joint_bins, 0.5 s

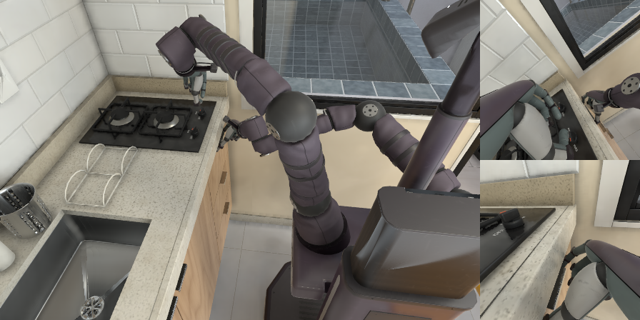R joints -38 81 45 80 -120 55 147, 414 536 187, -1 64 -77, 100 0 -1, 62, tips 15 -12 140, 15 94 141, 7 37 72, -9 32 65, -22 33 58. L joints 28 -21 -12 93 6 68 -47, 294 558 451, 0 0 -100, -100 0 0, 8, tips 16 -24 122, 16 -59 123, 6 -35 79, -9 -32 70, -22 -32 62. Torso joints 380. Camera -511 302 983, 71 12 -69, 14 -99 -2

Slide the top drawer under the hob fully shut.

148 103 137 166 129 136 133 75 127 141 129 128 115 127 128 126 130 128 128 129 128 128 128 128 128 128 128 128 128 128 17 128 128 128 128 128 128 128 128 128 128 128 128 128 128 128 128
